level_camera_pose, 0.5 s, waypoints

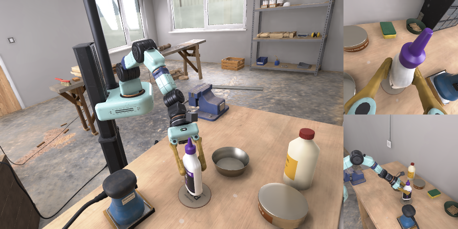R 11 395 442, 15 59 -79, -98 0 -19, 40. Camera 502, -5 46 89, 99 12 0
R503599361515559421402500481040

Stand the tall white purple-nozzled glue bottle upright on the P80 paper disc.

R503605361516559421402500480034
